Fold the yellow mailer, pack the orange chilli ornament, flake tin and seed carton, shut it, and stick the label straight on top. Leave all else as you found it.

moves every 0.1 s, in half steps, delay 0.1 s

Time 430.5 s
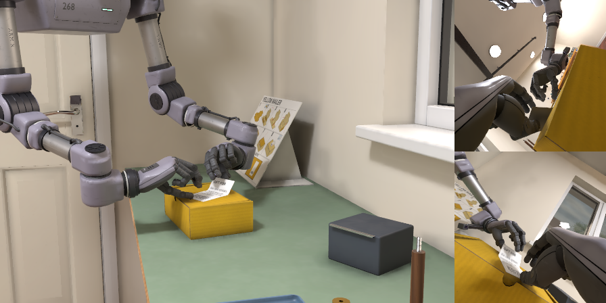C509 R478572556577557529553418520016t515528625i522560625m505560625r489540566l473537560e371527575 L494571573504547412552574542020t515470624i522435625m505435625r489460566l473463560e453525667

R492516484t495486501 L501504502t500497500i500505500m500505500
R496520489t495486501 L501504502t500497500i500505500m500505500
R495520491t495485501 L501504502t500497500i500505500m500505500
R496518493 L503504501t500497500i500505500m500505500
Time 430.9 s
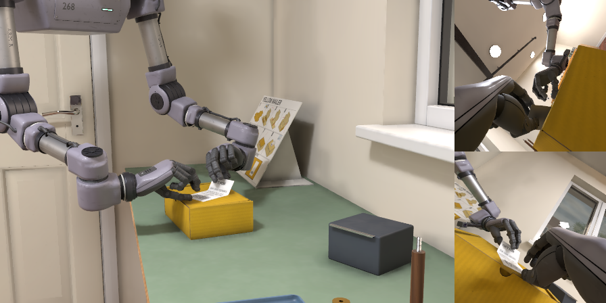C509 R477574554577557529554418520011t515534624i522560625m505560625r489540566l473537560e371527572 L495571573504547412552574542010t515466624i521441625m505442625r489460566l473463560e453525667

Rt494483502 L503504501t500497500i500505500m500505500
L501504502t500496500i499505500m500505500
Rt494481503 L501504502t500496500i500505500m500504500
Rt494480503 L501504502t500496500
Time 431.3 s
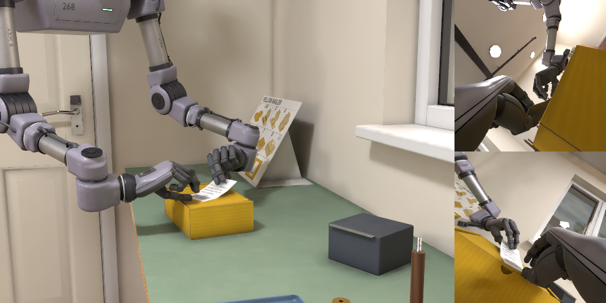C509 R477574553576558529554418520008t515536623i522560625m505560625r489540566l473537560e371527571 L495572574504547412552574542000t515463624i521447626m505448625r489460566l473463560e454525667

Rt494479503 L501504502t500496500i500502499
Lt500495500
Rt494477502 Lt500496498i500505498m500503498r500500499l500500499
Lt500492497i499507498m500505497r500500497l500500498
